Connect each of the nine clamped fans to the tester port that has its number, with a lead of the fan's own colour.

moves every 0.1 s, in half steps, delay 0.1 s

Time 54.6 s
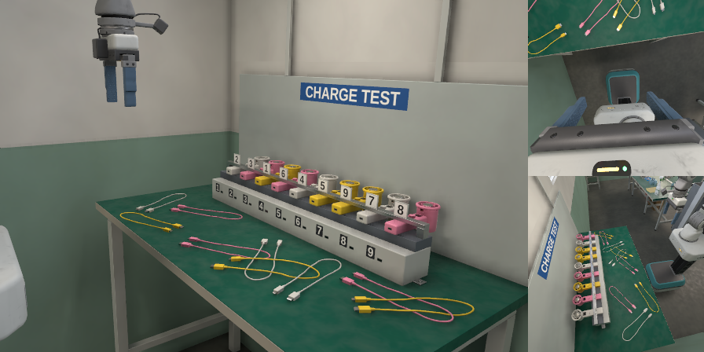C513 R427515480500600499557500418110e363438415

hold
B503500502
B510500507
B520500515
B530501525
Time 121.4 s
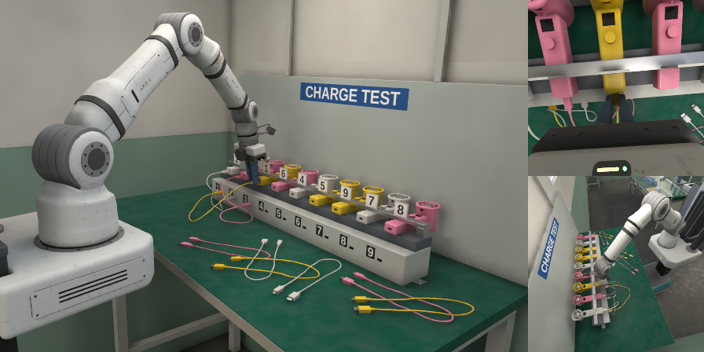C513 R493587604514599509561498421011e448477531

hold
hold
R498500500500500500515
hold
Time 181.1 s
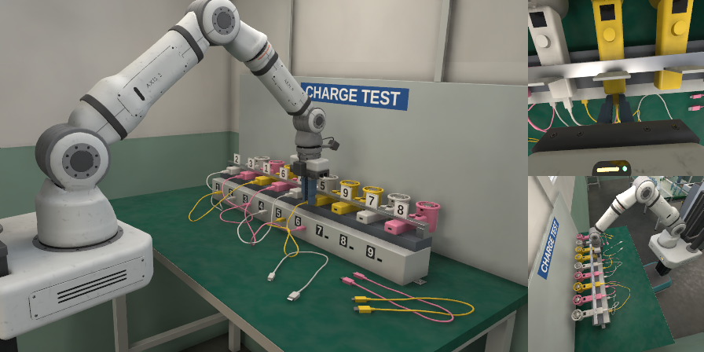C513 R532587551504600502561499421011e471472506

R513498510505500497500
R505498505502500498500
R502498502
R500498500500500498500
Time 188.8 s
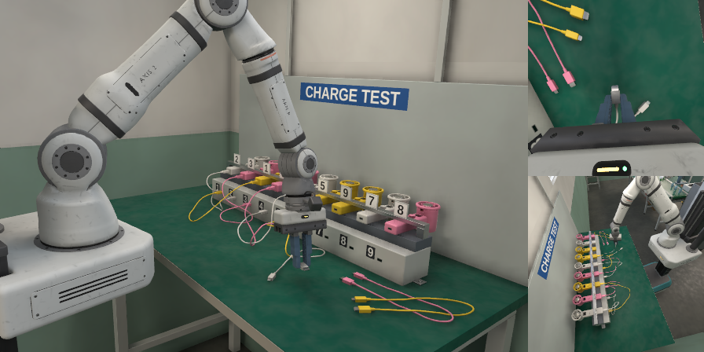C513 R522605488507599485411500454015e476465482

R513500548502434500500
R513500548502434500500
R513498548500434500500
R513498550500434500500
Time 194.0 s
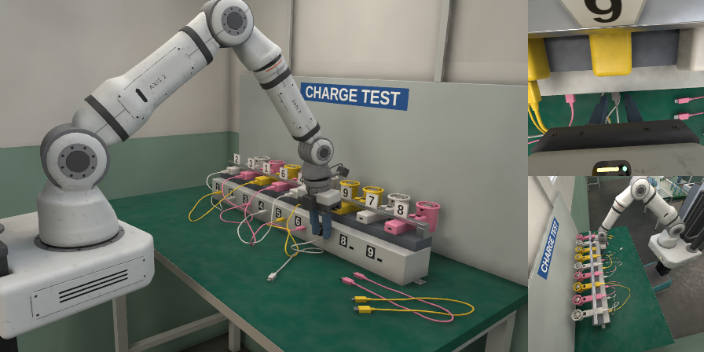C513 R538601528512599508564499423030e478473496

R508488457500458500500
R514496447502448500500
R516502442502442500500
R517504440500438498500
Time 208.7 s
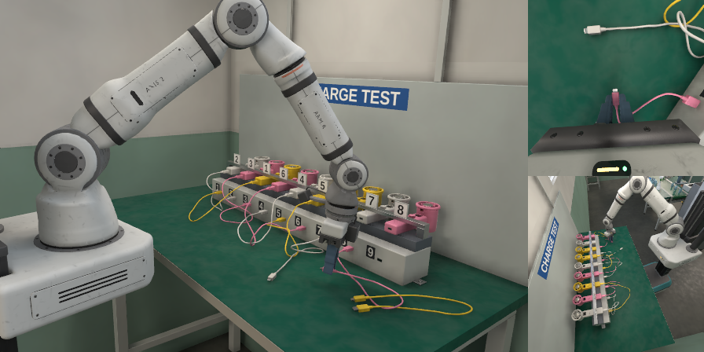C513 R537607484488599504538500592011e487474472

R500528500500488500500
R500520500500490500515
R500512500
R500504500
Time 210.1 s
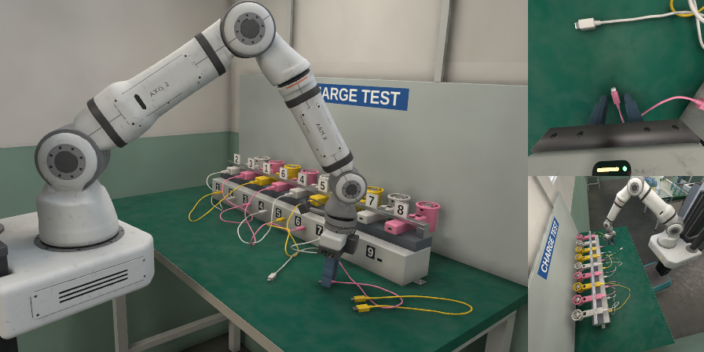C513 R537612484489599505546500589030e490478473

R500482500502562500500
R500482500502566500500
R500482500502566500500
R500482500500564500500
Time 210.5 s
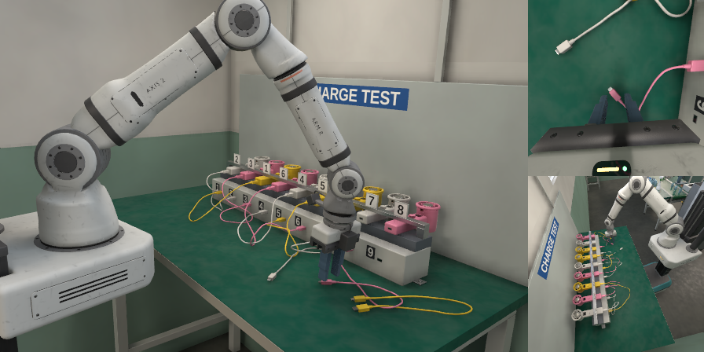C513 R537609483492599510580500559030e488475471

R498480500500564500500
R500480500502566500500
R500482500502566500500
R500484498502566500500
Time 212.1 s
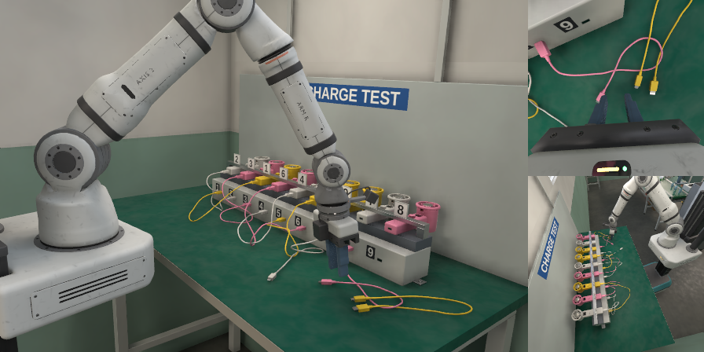C513 R541602476514599504531500405030e481467468

R508500485500566500500
R508498485500566498500
R508498485500566498500
R508498483500566500500
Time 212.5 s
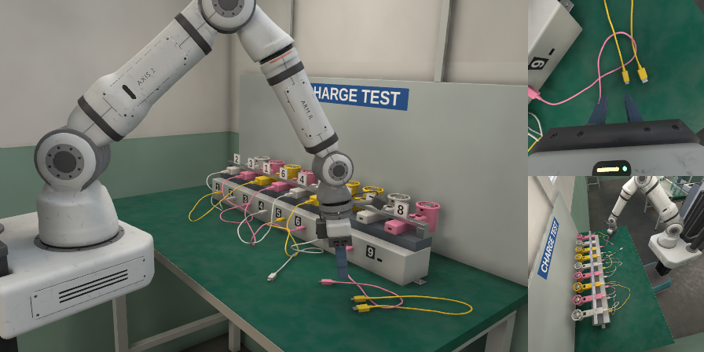C513 R543602473515599498490500400030e481467468

R508500483500566500500
R508500483500566500500
R508500485500566500500
R508500485500566498500
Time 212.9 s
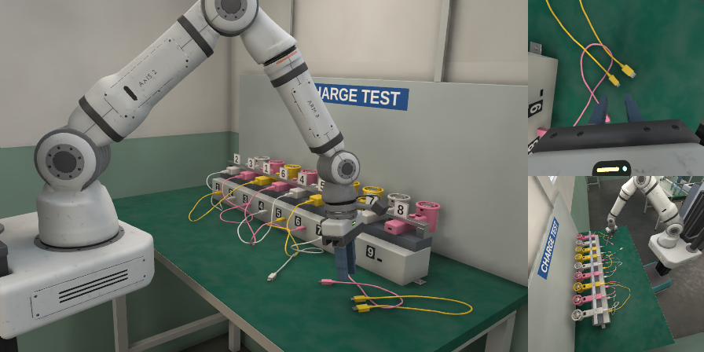C513 R545602469512599491441500419030e483469468

R508498485500566498500
R507498483500566500500
R508500483500566500500
R508500485500566500500
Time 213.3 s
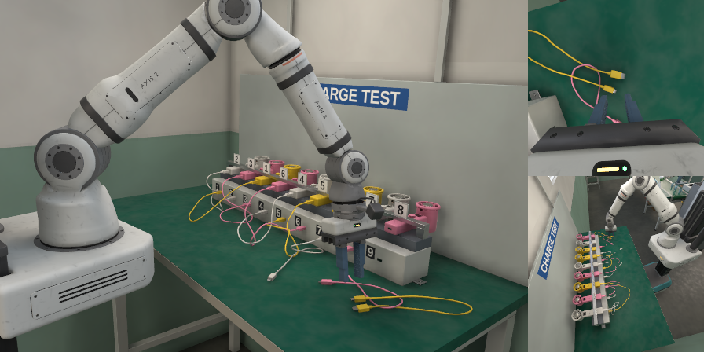C513 R546602466508599486413500450030e484470468

R510498485500566500500
R508498485500566500500
R508500483500564500500
R508500483500564500500
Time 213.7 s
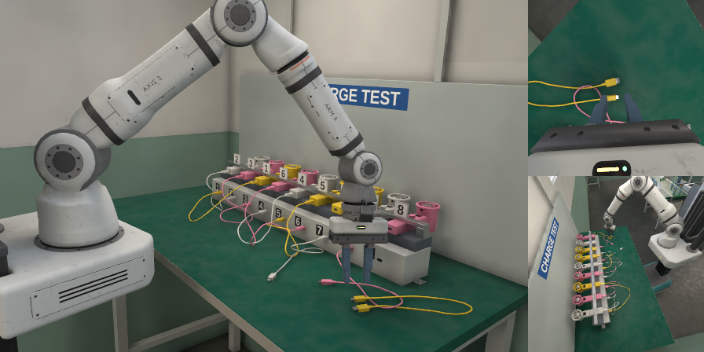C513 R548602463500599484400500496030e487473467

R508500483500566500500
R508500485500566500500
R508500485500564500500
R508500487500564500500
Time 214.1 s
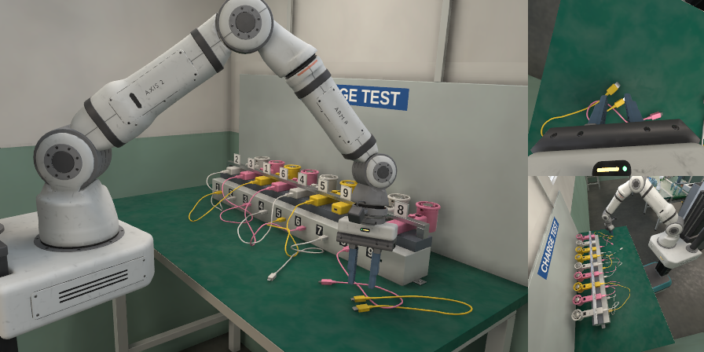C513 R550602459492599486412500547030e490476465

R506504487500566500500
R505508491500566500500
R503510494500564502500
R500512498500556502500
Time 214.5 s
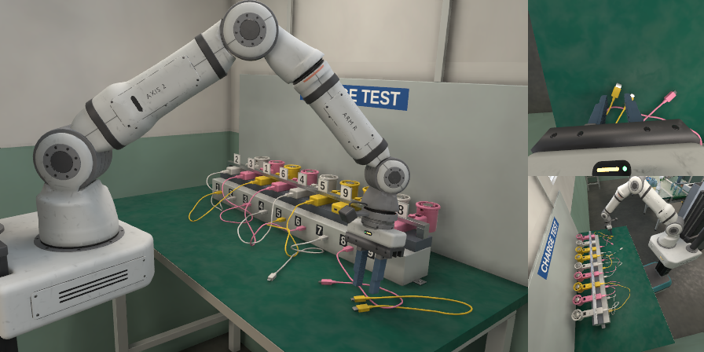C513 R551603457487599490438500579030e492480462

R500512500500548500500
R500510500500534500500
R500506500500522500500
R500502500500512500500
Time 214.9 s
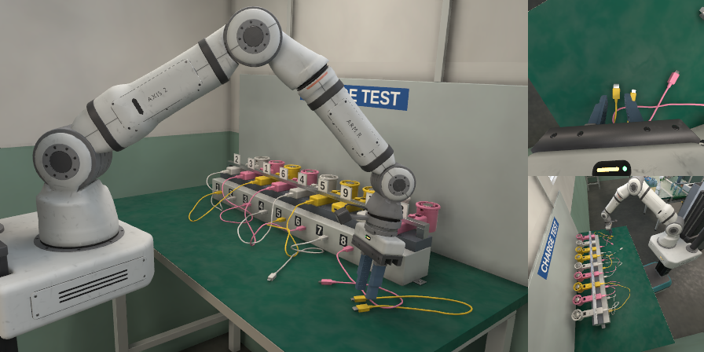C513 R551605457483598495471500596030e494482460

hold
hold
hold
R500510500500502500500
R500520502500504500500
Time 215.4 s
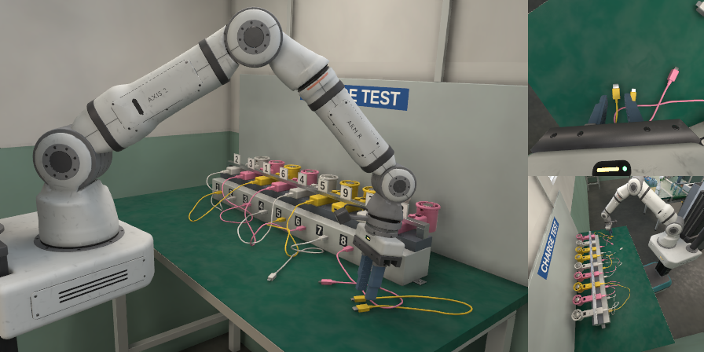C513 R551605457483598496474500597030e494483460

R500530502500506500500
R502532502500508500500
R500530500
R500522500
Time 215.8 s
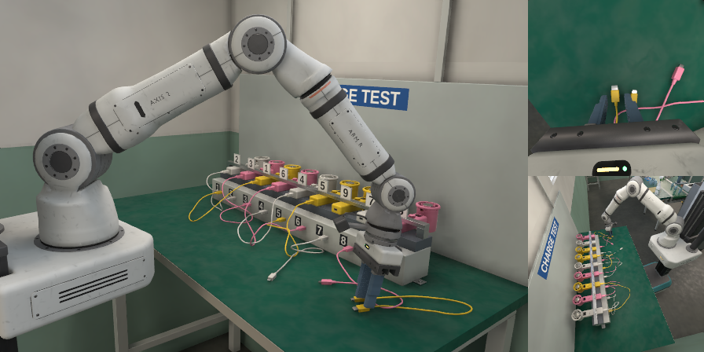C513 R551610457483598496477500597030e496486460

R500512500
hold
hold
R498500500500500500470
hold
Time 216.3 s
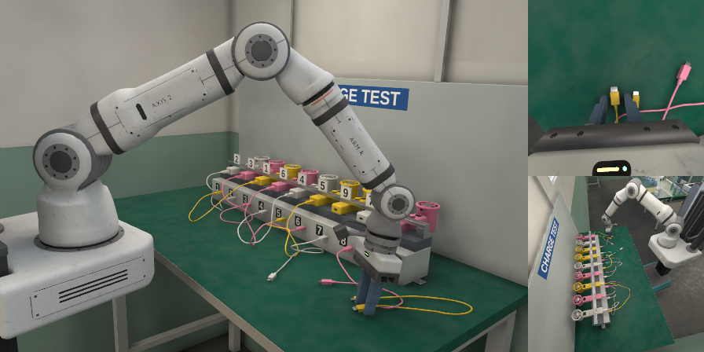C513 R551614457483598496479500598030e498488460

hold
R500500500
hold
hold
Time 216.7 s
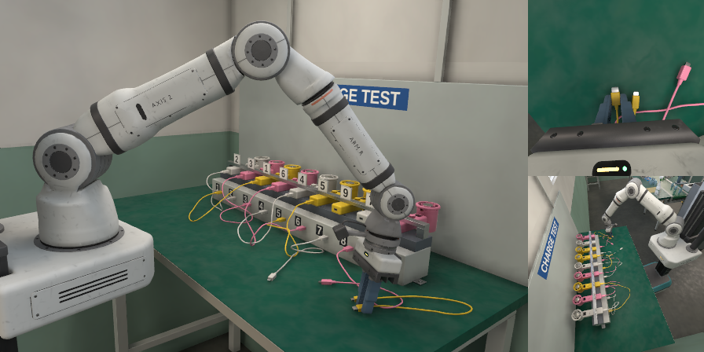C513 R551614457483598496479500598015e498488460

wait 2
R500486500500494500500
R500472500500486500500
R500460502500474500500
R501458506500462500500
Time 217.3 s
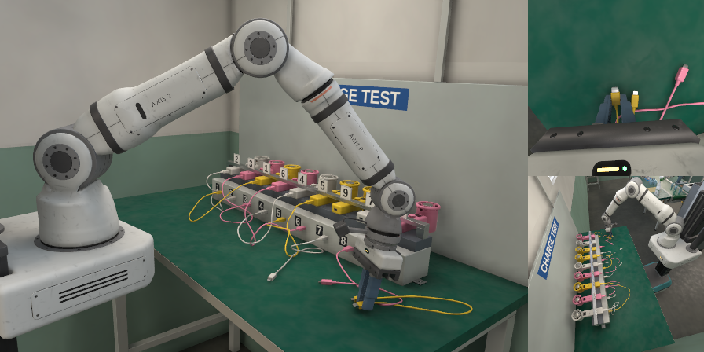C513 R551612457483598496476500597015e497486460

R504470515500448500500
R505486521498438500500
R505498523498434500500
R505500523500434500500
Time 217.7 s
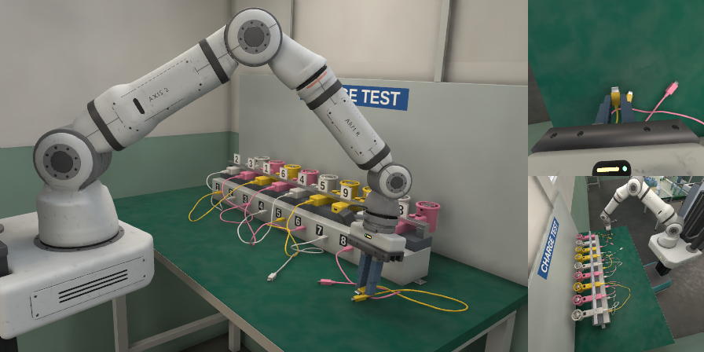C513 R552605460486598490443500582015e494482463

R505498521500434500500
R505498521500432500500
R505498523500432500500
R505498523498434500500
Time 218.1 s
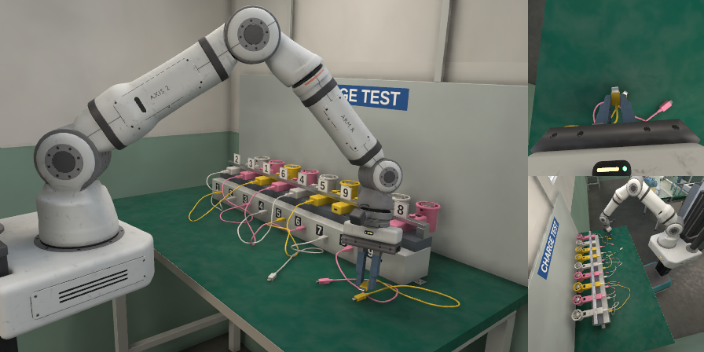C513 R553605464491598485414500551015e493481468

R505498523498434500500
R505500521500434500500
R505500521500432500500
R505498523500432500500
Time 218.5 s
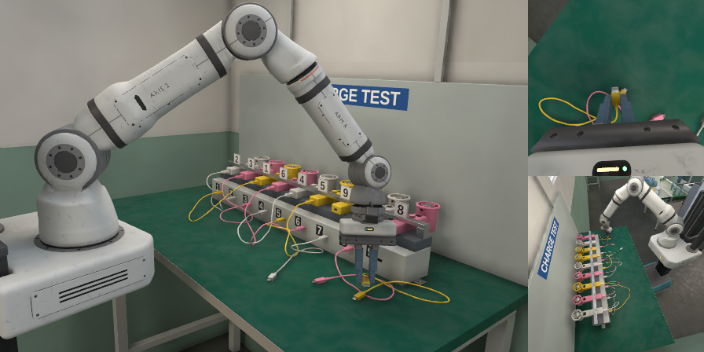C513 R554605469499598481400500505015e491479471

R505498523498434500500
R507498521498434500500
R505498521500434500500
R505498523500432500500
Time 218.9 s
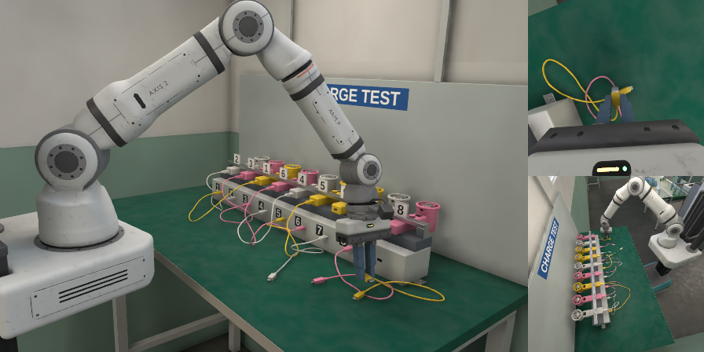C513 R555605474509598483412500452015e489477473

R505498523500432500500
R505500523500434500500
R505498521500434498500
R505498521500432498500
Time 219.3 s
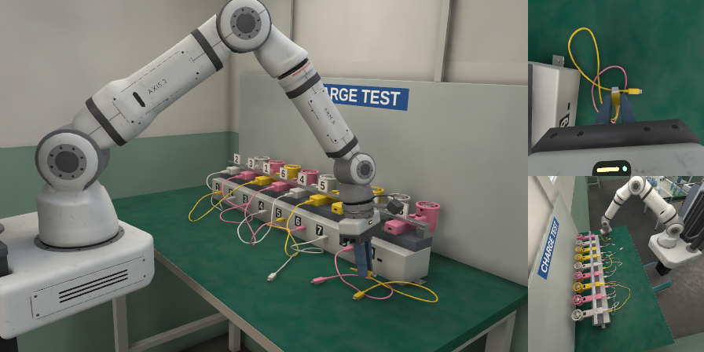C513 R556605478515598489444500417015e488476474

R505498521500432500500
R505500521498432500500
R505500521500432498500
R505498523500432498500
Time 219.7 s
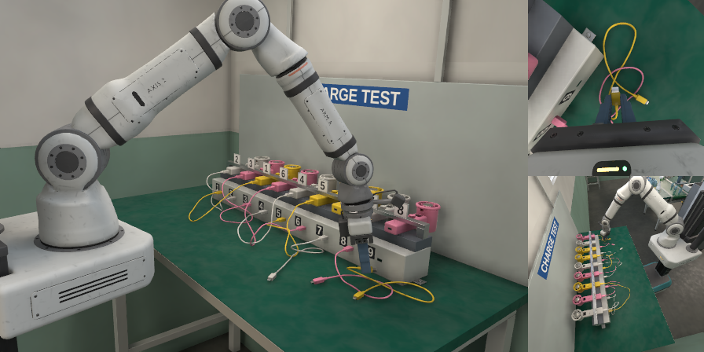C513 R558604483519598498490500401015e488475474

R505498521500434500500
R507500523498434500500
R511502524500440500500
R515500522500450500500
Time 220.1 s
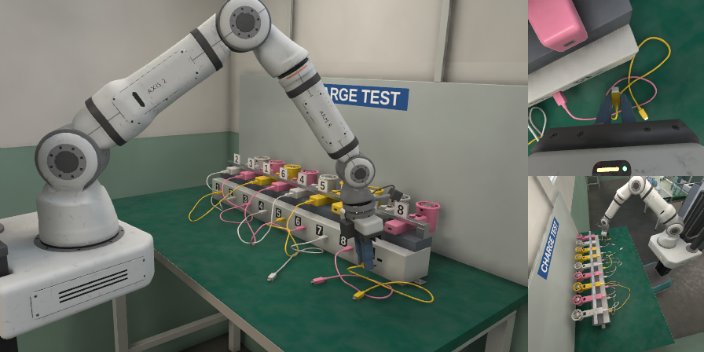C513 R559604487518598507537500407015e488476473

R518502519500466500500
R516502514500480498500
R511502508500490498500
R504500503
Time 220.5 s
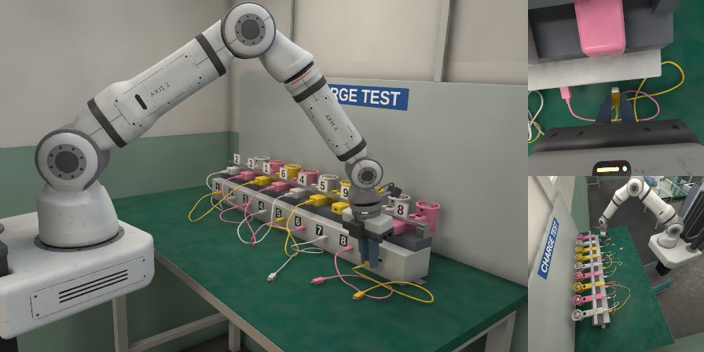C513 R562605492516598512560500420015e490479474

hold
hold
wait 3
R504500503498500502500
R505500505498498502500
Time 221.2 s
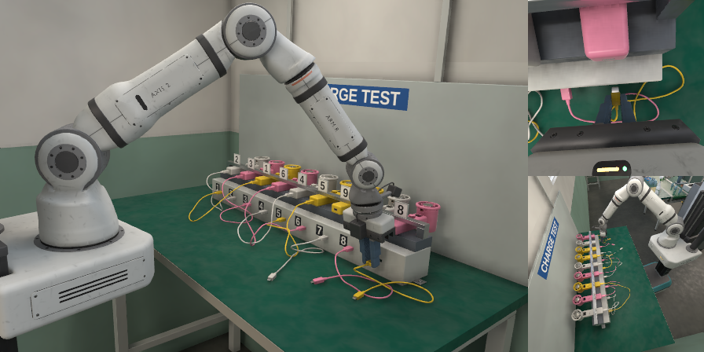C513 R563605492516598512561500421015e491479474

R509500507
R507500507
R507500507
R509500507
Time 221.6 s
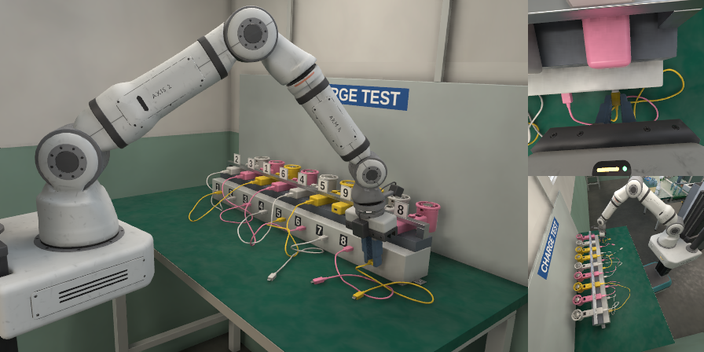C513 R564605493515598512562500421015e491480475

R515498510502500498500
R520498513503500496500
R522498515503500494500
R522498515503500494500
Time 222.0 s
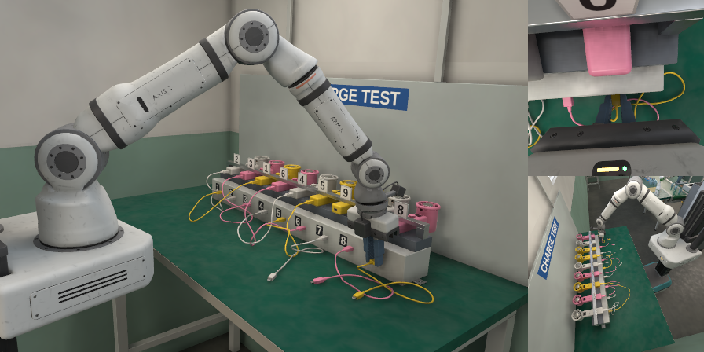C513 R566605494515598512562500421015e492482476

R520498515
hold
hold
R513498510
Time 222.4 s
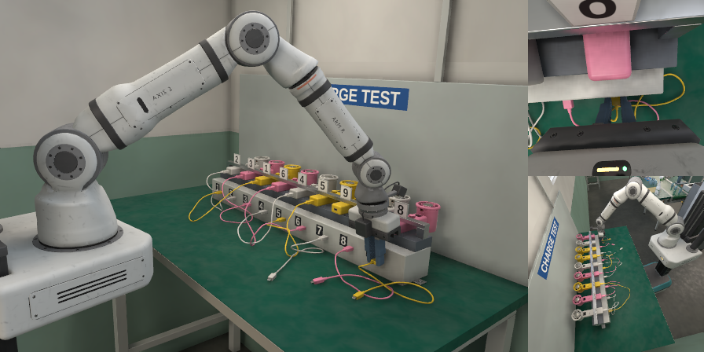C513 R566605495515598512562500421015e493483476

R507498505501500496500
R504498503500500498500
R500498500500500500500
hold
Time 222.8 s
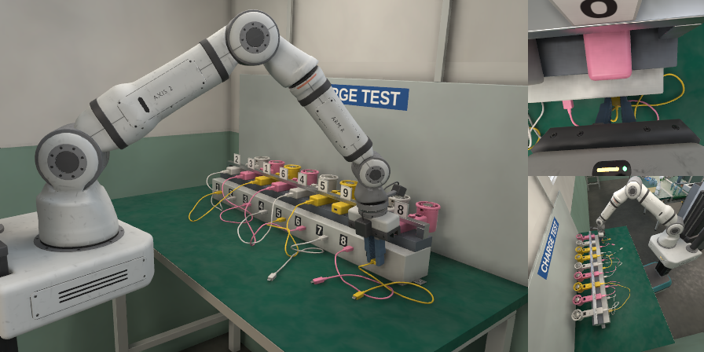C513 R566605495515598511562500421015e492482476

hold
R500498500500500500515
hold
hold
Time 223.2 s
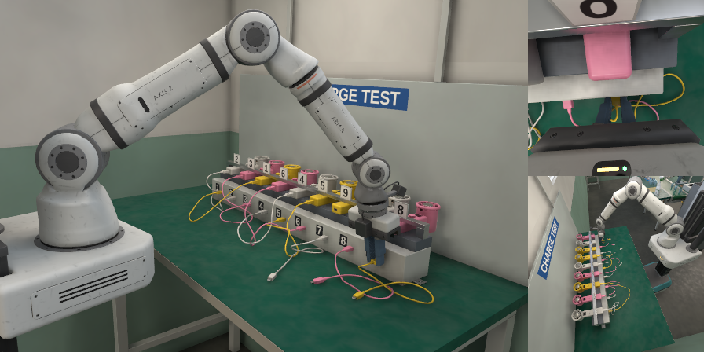C513 R566605495515598512562500421019e492482476

hold
R500498500500500500496
R496484497
R495470495500502500500
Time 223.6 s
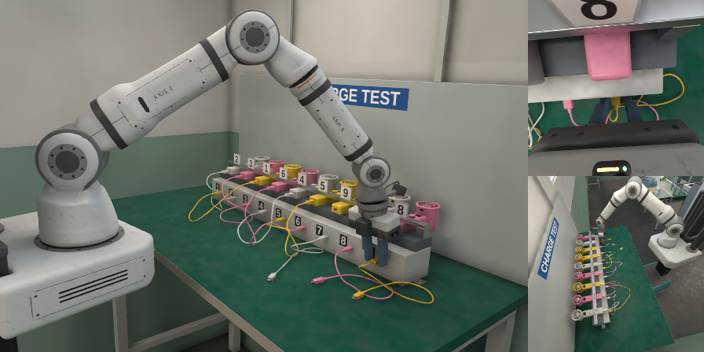C513 R566605495515598512562500421030e492482476

R492468489500518500500
R488480484500536500500
R488490482500552500500
R488498482500562500500
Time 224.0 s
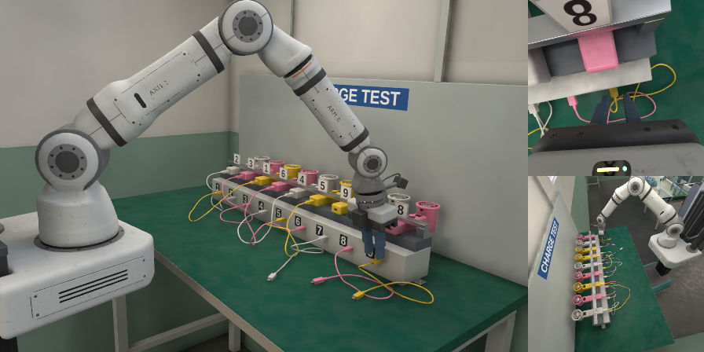C513 R564599492517598509547500412026e489477475

R489502480500566500500
R489502480500566502500
R489502478502566502500
R489502478502566500500
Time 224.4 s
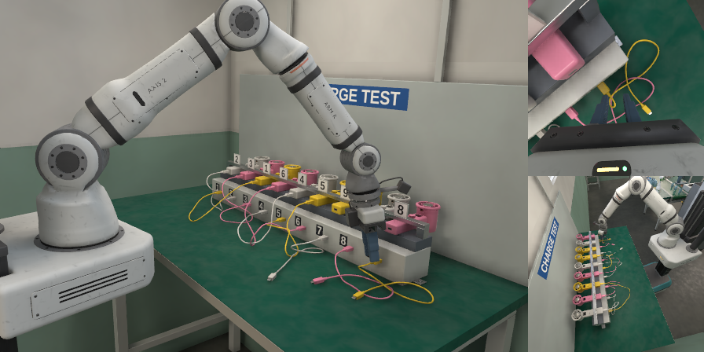C513 R562599488519598500502499400026e487475476

R487502478500566500500
R487502480500566500500
R489502480500566500500
R489502478502566500500
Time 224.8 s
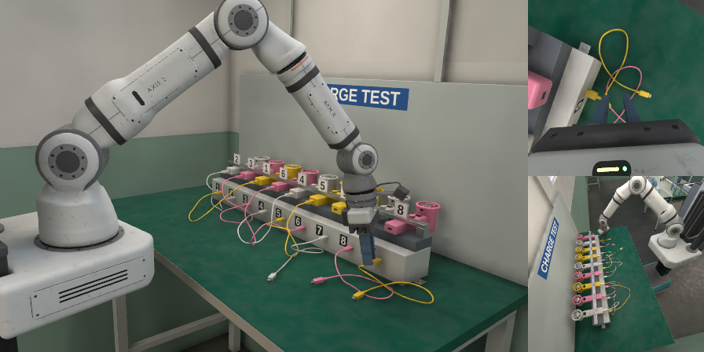C513 R559600484517598492456500410026e487475476

R489502478502566502500
R489504480500566502500
R489504480500566500500
R489502480500566500500
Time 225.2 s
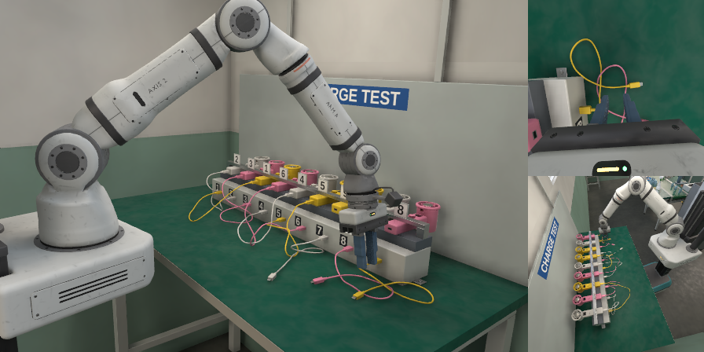C513 R557601479510598485420499440026e487475476

R489500478502566500500
R489502478502566500500
R489502478500566500500
R487502480500566500500
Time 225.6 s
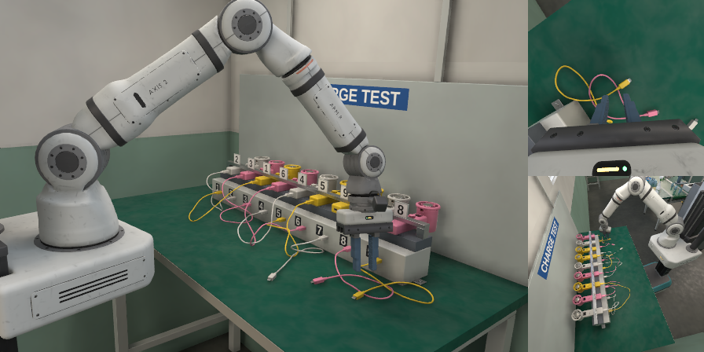C513 R555601475503598483401500483026e489477474

R489502480500566500500
R489504480500566500500
R492508483502566500500
R494512487502564500500
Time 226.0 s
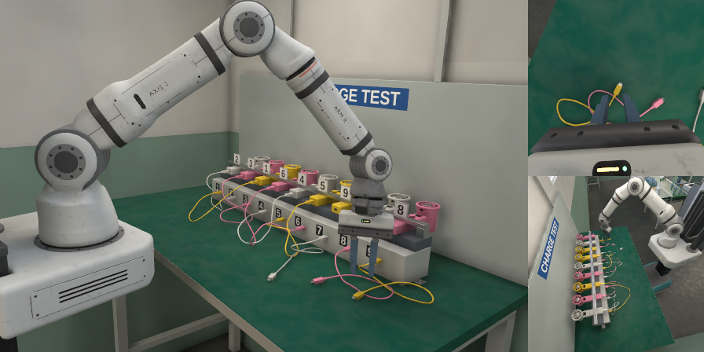C513 R552602471494598483405500531026e490478472

R497514493500558500500
R498514500500548500500
R498512500500534500500
R500508500500522500500
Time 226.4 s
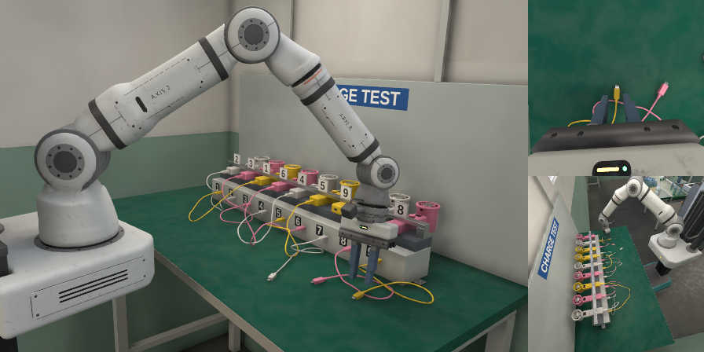C513 R552605470488598487424500565026e492481470

R500502500500512500500
R500500500
hold
hold
R500510502500502500500
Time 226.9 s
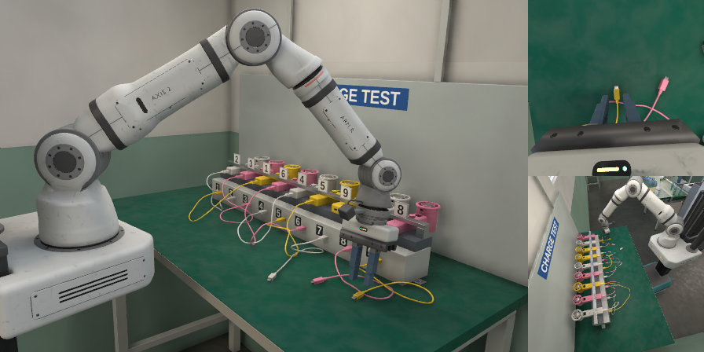C513 R552605470487598488429500571026e493482470

R500520502500504500500
R499530504500506500500
R501534504500506500500
R500530502
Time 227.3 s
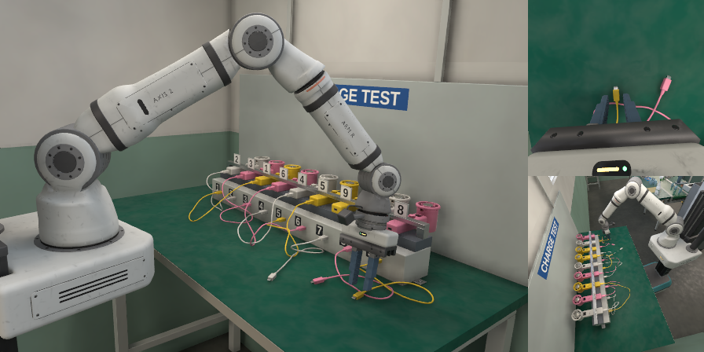C513 R552608470487598488430500572026e495484470

R500522500
R500510500
R500504500
hold
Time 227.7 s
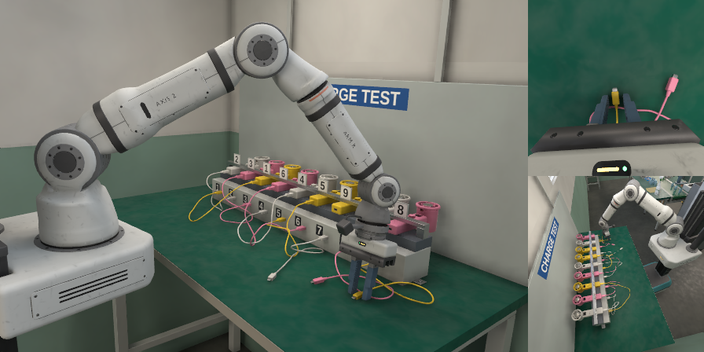C513 R552614470487598488432500573026e497488470

R500502500500500498474
hold
hold
hold
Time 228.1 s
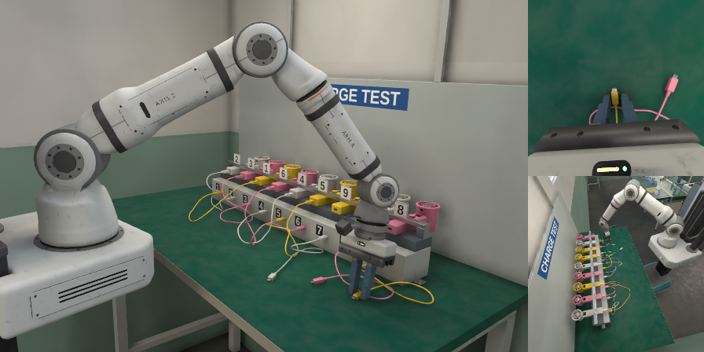C513 R552614471488599488432500573019e496487470

hold
hold
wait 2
R500490498500494500500
R500478498500486500500
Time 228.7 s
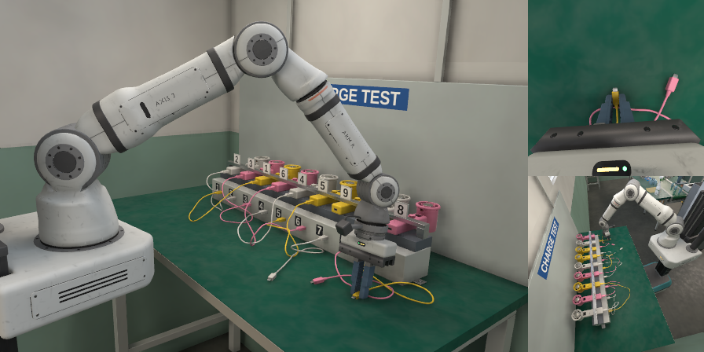C513 R552614471488599488432500573011e496487470

R500462500500474500500
R498452502500462500500
R497448504500448500500
R497452510500438500500
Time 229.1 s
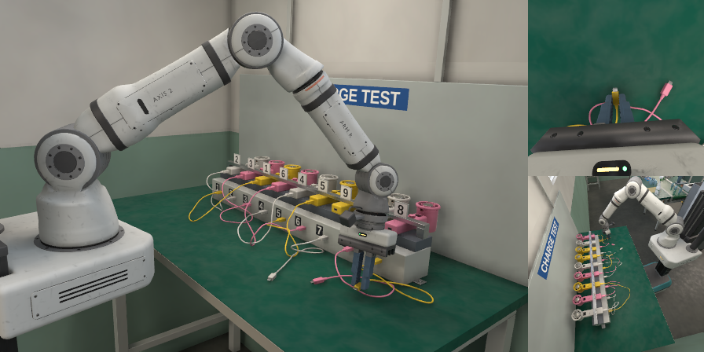C513 R552608470489599487423500563011e493482471

R495462523498434500500
R492474539498434500500
R489482549500436500500
R486486553500434500500
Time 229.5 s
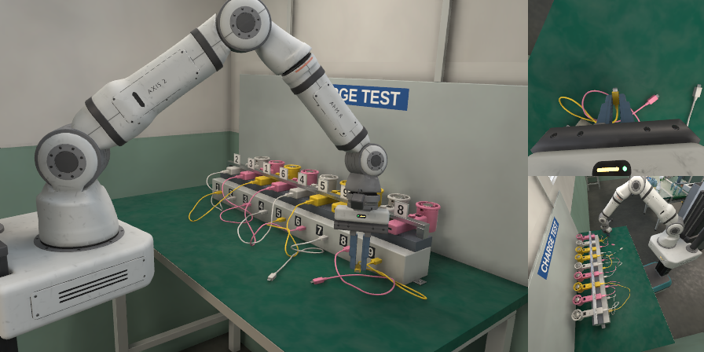C513 R551599475497599483402500518011e488475474

R486486553502434500500
R488486553502434500500
R488486553500434500500
R488486555500434500500
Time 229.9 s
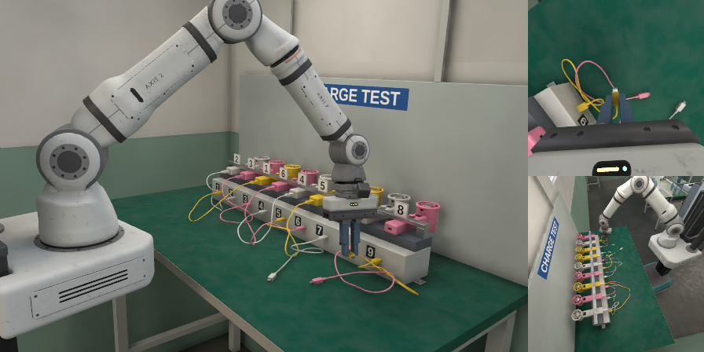C513 R548596486505599484404500471011e483471479

R486488555500434502500
R486488555500434500500
R486486553500434500500
R486486553502434500500
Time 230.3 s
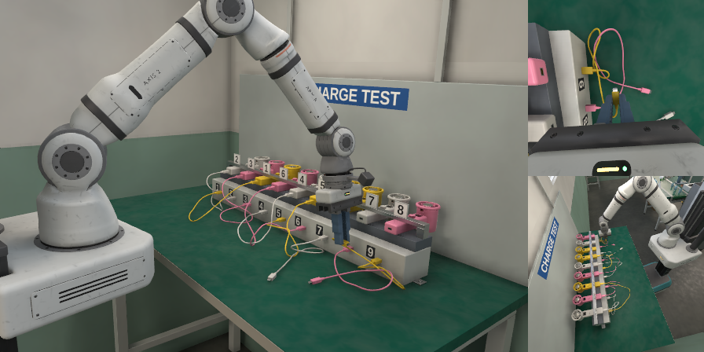C513 R546594496510599487424500434011e478468484

R488486553502434500500
R488486553500434500500
R486486555500434500500
R486486555500434500500
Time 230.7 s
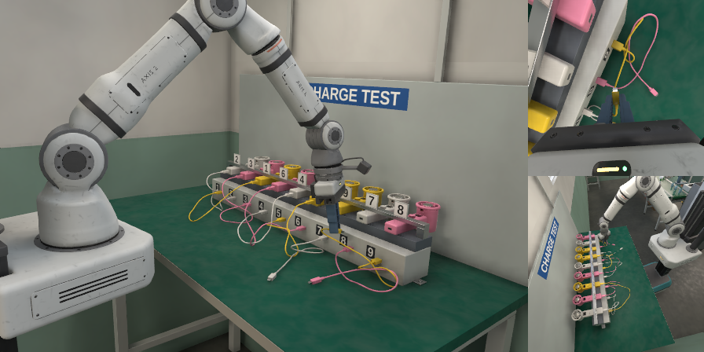C513 R543591508515599495469500405011e474465487

R486486553500434502500
R486486553500432502500
R488488553500434500500
R490488553500436500500
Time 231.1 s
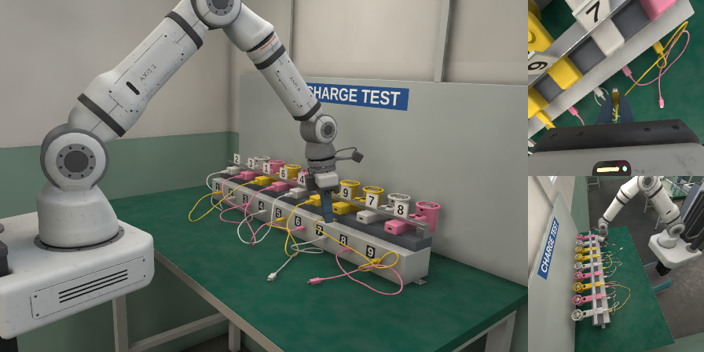C513 R541588518515599502510500401011e472464490

R497490546500444500500
R507496537500454500500
R512500526500468500500
R514502516502480500500
